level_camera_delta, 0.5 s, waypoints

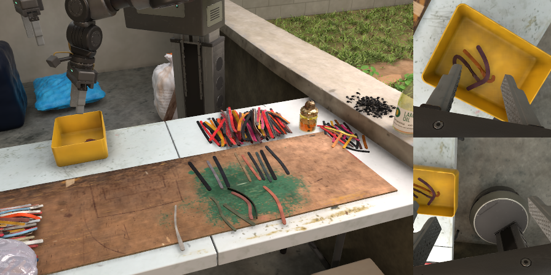R -546 301 1141, 0 100 0, -59 0 81, 110. L -403 467 981, -27 95 -18, -54 0 84, 51. Camera 616, -2 52 86, 100 4 0

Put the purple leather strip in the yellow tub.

R500500500500499500500 L518472480501500499559
